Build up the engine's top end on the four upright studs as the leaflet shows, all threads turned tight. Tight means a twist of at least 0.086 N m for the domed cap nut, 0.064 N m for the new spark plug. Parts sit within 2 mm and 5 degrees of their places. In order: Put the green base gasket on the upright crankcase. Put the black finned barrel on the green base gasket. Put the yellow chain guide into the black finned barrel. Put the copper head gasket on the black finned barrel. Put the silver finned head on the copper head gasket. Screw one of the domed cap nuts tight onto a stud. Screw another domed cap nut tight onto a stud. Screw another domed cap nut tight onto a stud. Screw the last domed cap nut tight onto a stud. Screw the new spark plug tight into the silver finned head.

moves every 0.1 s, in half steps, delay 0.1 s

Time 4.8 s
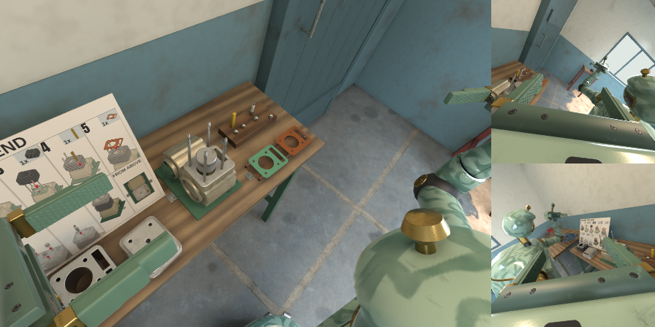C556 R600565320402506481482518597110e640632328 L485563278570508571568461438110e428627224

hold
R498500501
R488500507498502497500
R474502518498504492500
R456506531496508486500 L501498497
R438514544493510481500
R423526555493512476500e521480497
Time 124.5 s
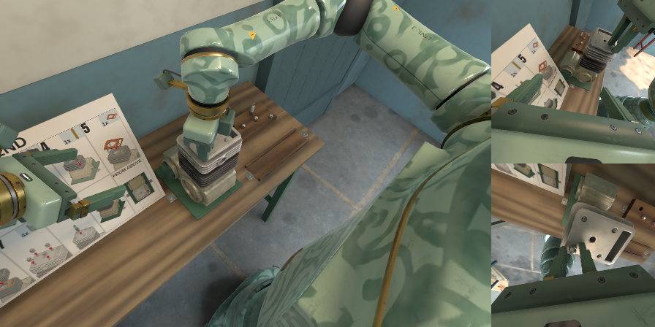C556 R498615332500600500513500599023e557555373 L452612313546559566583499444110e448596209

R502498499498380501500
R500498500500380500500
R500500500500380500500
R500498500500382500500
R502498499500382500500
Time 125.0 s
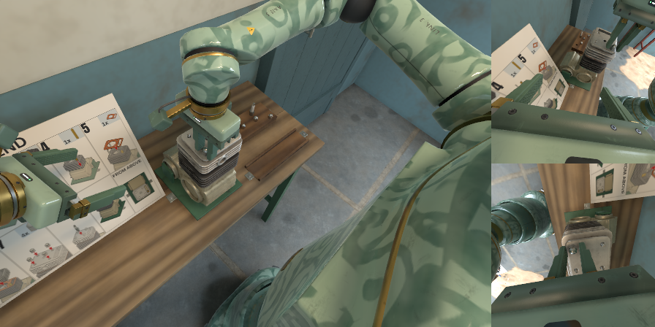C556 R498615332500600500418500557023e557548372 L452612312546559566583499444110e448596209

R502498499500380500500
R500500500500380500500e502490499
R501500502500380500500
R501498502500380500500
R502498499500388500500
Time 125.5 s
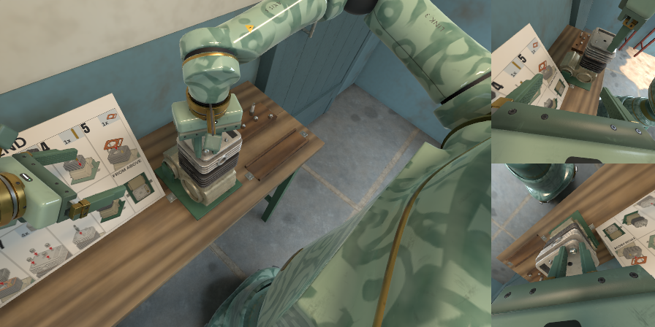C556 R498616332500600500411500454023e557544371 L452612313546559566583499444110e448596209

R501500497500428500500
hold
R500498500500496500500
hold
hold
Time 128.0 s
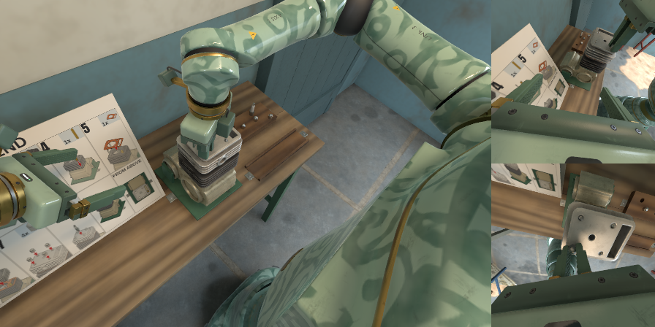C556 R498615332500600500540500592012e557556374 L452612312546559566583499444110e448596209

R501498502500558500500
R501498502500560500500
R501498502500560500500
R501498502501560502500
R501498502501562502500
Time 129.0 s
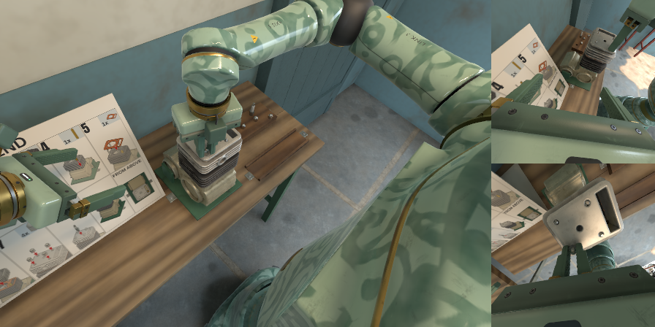C556 R498615332499600500589501546012e558561374 L452612313546559566583499444110e448596209

hold
R502498499500500500510
hold
R502498499500500500513
hold
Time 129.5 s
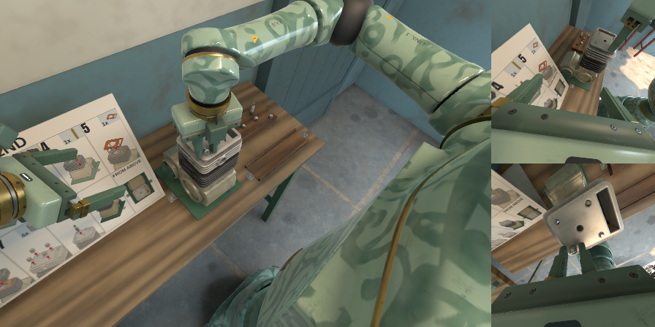C556 R498615332499600500588500547022e558561374 L452612313546559566583499444110e448596209

R501494502500498500500
R504484502500496500500
R510470513500488500506
R519460528500472500500
R529460548499456498503
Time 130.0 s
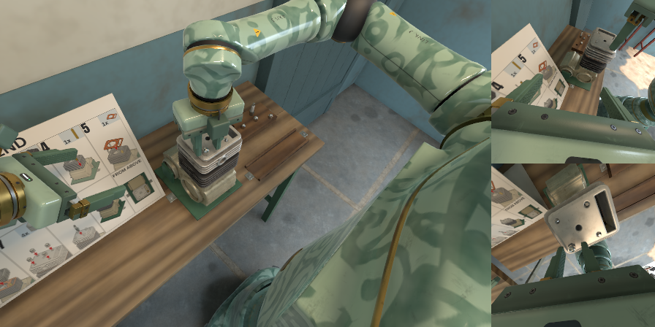C556 R499612333499600500586501550031e559558375 L452612312546559566583499444110e448596209

R538470568499440498500
R544488585500430500500
R544508593500428500500
R541528596500428500500
R536544595500430500500
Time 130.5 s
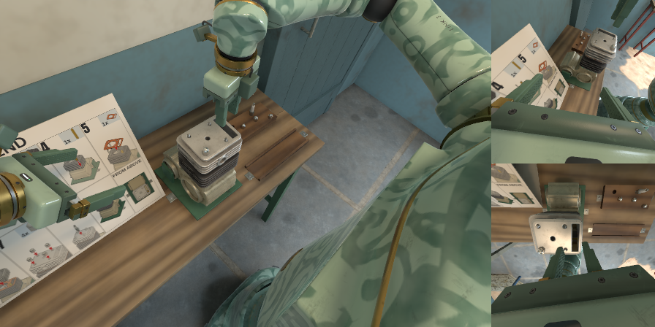C556 R509607351499600500548501588034e575551382 L452612313546559566583499444110e448596209

R532554593500432500500
R528562590502436499500
R527570584502438499500
R524576579500440500500
R524582574500442500500
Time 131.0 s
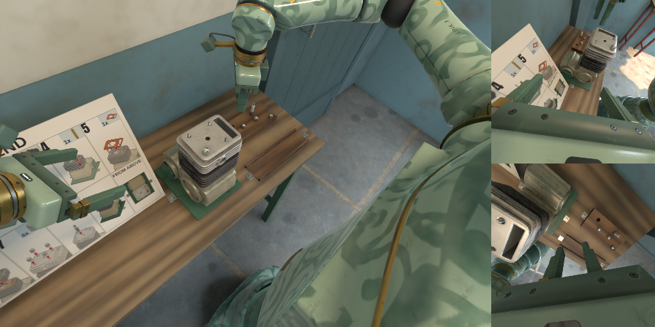C556 R517622376500600499490501599034e588555386 L452612313546559566583499444110e448596209

R523588570501442502500
R521590562501444502500
R521592555503444501500
R517582544503450501500
R514566531500460500500
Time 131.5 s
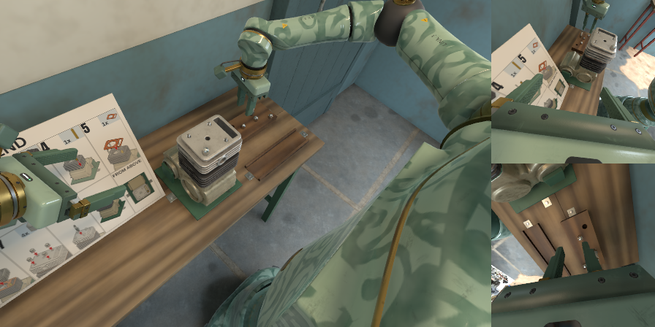C556 R522645394500600499442501581034e590566387 L452612313546559566583499444110e448596209

R509544518500474500500
R505524509501486502500
R501508502501494502500
R500500500
hold
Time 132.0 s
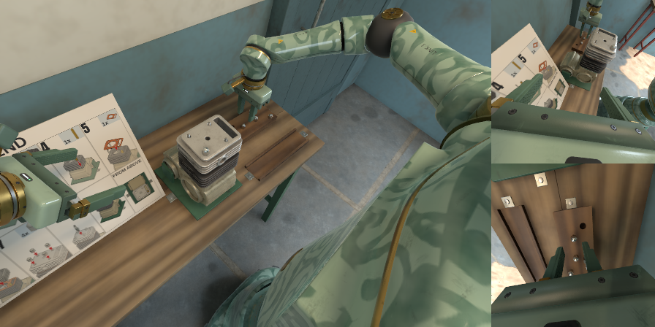C556 R524656399500600499425501567034e589571386 L452612313546559566583499444110e448596209

hold
hold
hold
R501508502500498500500
R501518502500496500500
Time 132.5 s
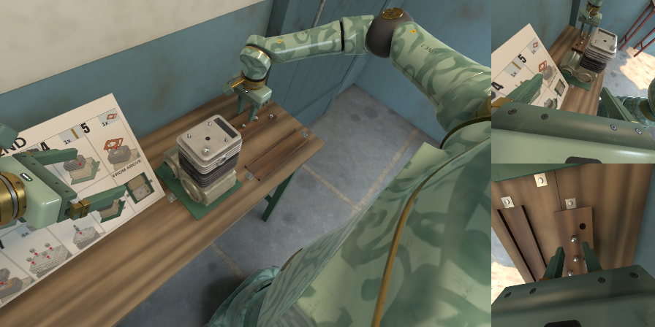C556 R524656399500600499425500567034e589571386 L452612313546559566583499444110e448596209

R500534500500494500500
R502546499501492502500
R502550499
R502544499
R500530500
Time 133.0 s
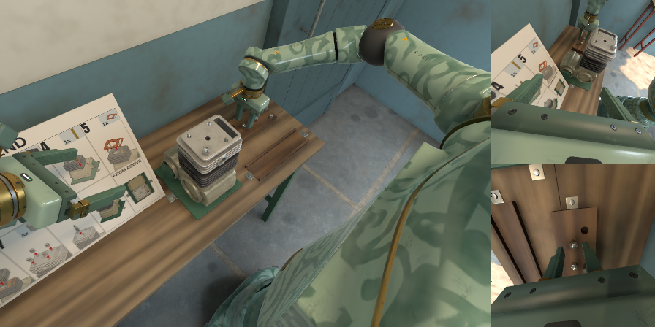C556 R524666399500600500422500563034e587577385 L452612313546559566583499444110e448596209

R500514500
R500506500
hold
hold
R500498500500500500473
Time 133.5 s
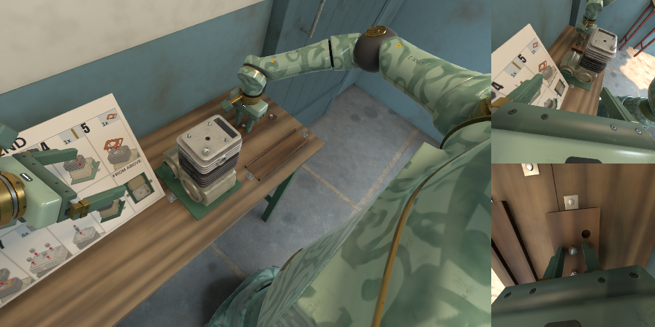C556 R524670399499600500422500563034e586580384 L452612313546559566583499444110e448596209

hold
hold
hold
hold
hold
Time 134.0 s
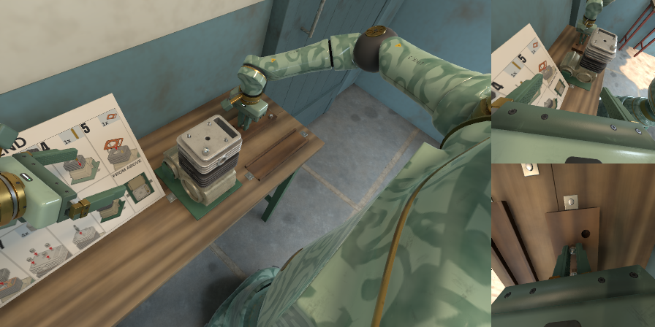C556 R524670399499600500422500563012e586580384 L452612313546559566583499444110e448596209

R501492497
R501484497
R499468498502498499500
R500450496500492500500
R497424490500478500500
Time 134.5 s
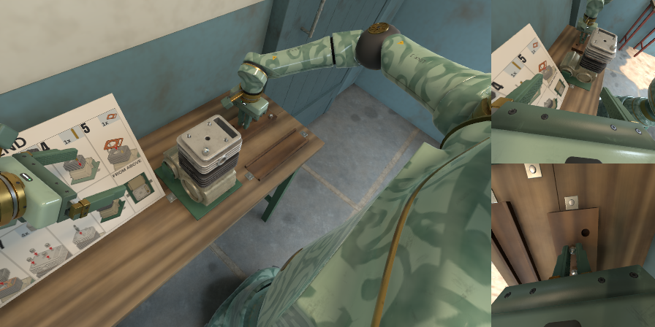C556 R524667399499600500422500562012e587577384 L452612313546559566583499444110e448596209

R492404484500464500500
R488390472499448498500
R484384461499438498500
R476386449499430498500
R470392439499428498500
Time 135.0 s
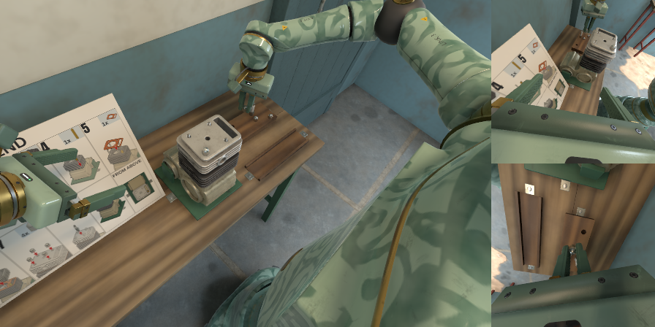C556 R522642393499600501405499530012e590562387 L452612313546559566583499444110e448596209

R464402428499426498500
R460408421499424498500
R455422413499422498500
R451436406497420499500
R445458405497418499500
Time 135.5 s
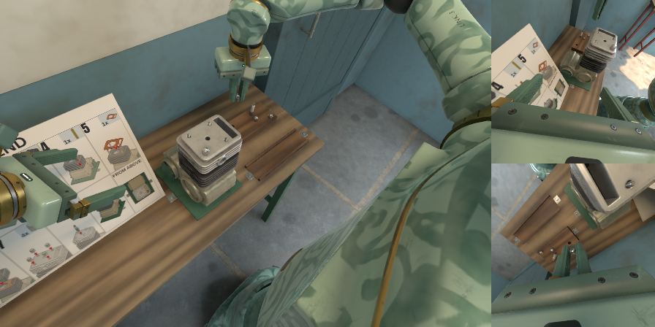C556 R512617374500600501407500463012e582546384 L452612313546559566583499444110e448596209

R445476407500420500500
R454492423500432500500
R466500443498450501500
R481504467498470501500
R492502486
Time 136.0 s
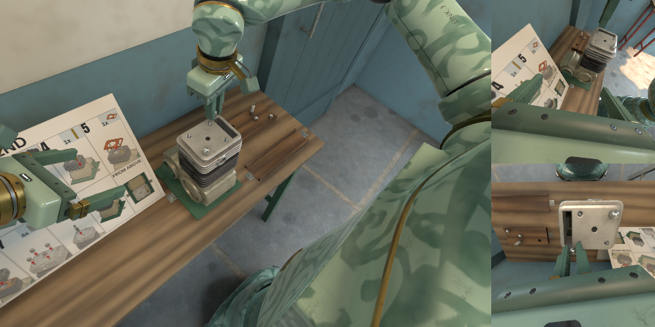C556 R500611353501600500448501415012e566541377 L452612312546559566583499444110e448596209

R498500497500496500500
hold
hold
hold
hold
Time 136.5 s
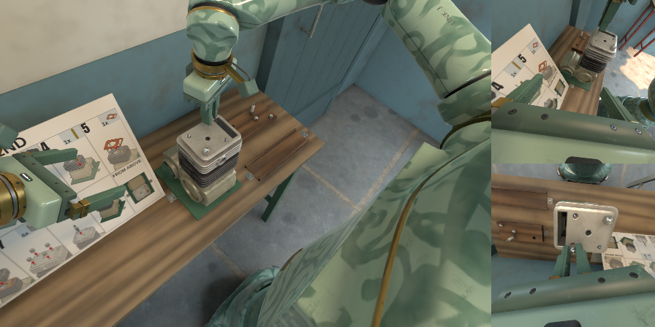C556 R498612351501600500453500412012e565542376 L452612313546559566583499444110e448596209

R500504500
R501510502499500503500
R503512501
R502512499
R502510499
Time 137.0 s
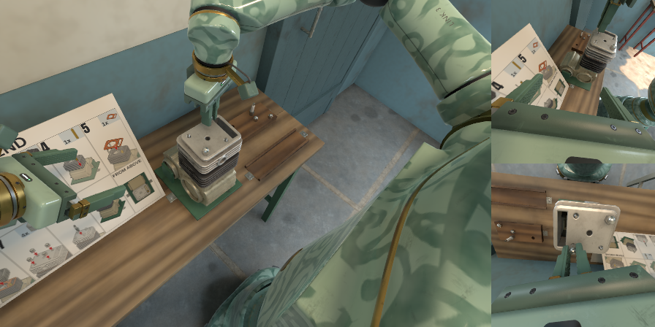C556 R498613351499600500453499412012e565543376 L452612313546559566583499444110e448596209

R502510499500508500500
R502506499500548500500
R502504499500590500500
R502504499499610498500
R502504499499614498500
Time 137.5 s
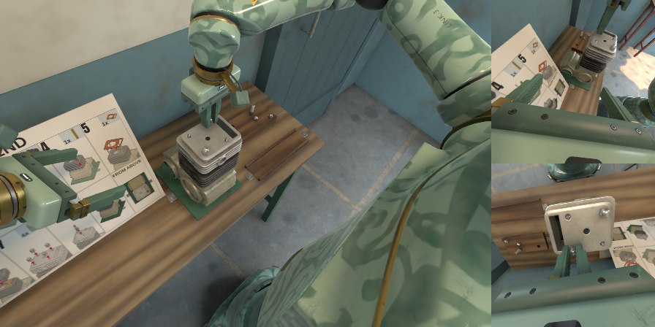C556 R498615351499600500427499432012e565544377 L452612312546559566583499444110e448596209

R502504499500616500500
R502504499500616500500
R502504499500616500500
R502504499500618500500
R502504499498618501500
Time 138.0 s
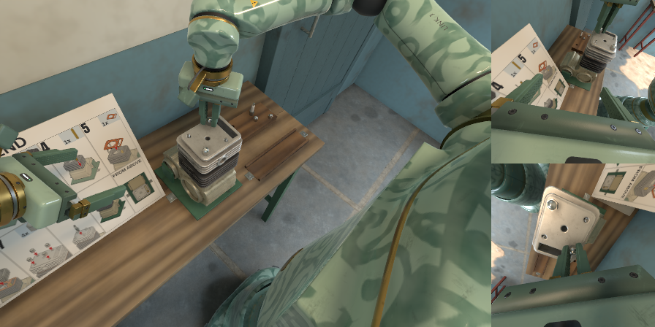C556 R498615351500600500404500528012e565548377 L452612312546559566583499444110e448596209

R502504499498618501500
R502504499500616500500e503528505
R502504499499616498500
R502504499497618499500
R502504499500618500500
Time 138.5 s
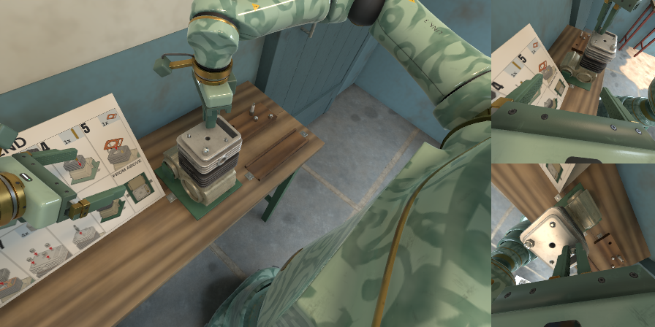C556 R498615351500600500476500597012e566553378 L452612312546559566583499444110e448596209

R502504499500616500500
R502504499500616500500
R502504499500616500500
R502504499500618500500
R502504499498616501500
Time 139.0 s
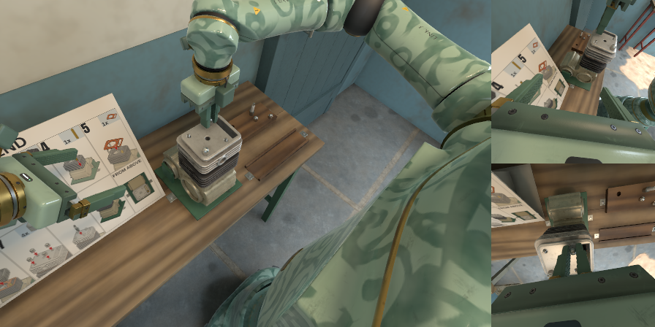C556 R498615352499600500573500569012e566558379 L452612312546559566583499444110e448596209

R502504499498616501500
R502504499499618498500
R502504499499616498500
R502504499498616501500
R502504499498618501500
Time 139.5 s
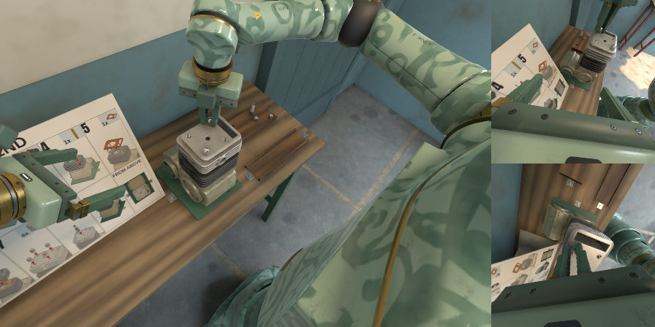C556 R498615352500600500596500471012e566564379 L452612312546559566583499444110e448596209

R502504499500616500500e497538495
R502502499500608500500
R502498499498570501500
R502494499498528501500
hold
